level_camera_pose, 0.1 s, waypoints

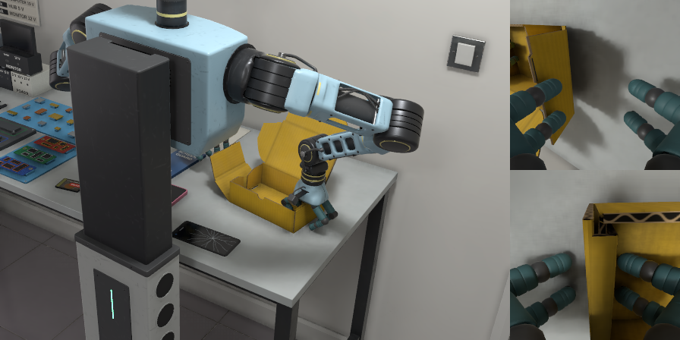R 182 988 1457, -1 100 2, -77 -2 64, 37, tips 19 -27 111, 19 27 111, -19 27 111, -19 -27 111. L -72 911 1670, 43 83 -36, -64 56 53, 59, tips 19 38 120, 19 -38 120, -19 -38 120, -19 38 120. Base. Camera 986, 2 50 87, 100 -5 0
R545747614499600502423498564037t500500500i500500500m500500500r500500500 L482728668543583464436556553059t500500500i500500500m500500500r500500500 B500500500

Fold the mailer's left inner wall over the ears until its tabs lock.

R546749614500600500423500564045i500511506m500511505 L497724656549577460441563550059t500500499i500500499m500501499r500500499
